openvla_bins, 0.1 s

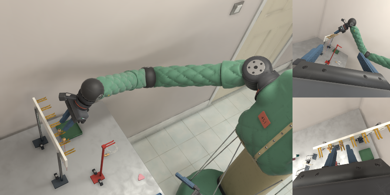R -332 109 1220, -62 66 42, -45 -74 50, 30. L 74 314 1023, -75 -53 40, 66 -65 37, 110. Camera 1419, 16 -61 -77

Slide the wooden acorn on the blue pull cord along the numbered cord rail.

125 132 130 128 128 128 70 128 128 128 128 128 128 255
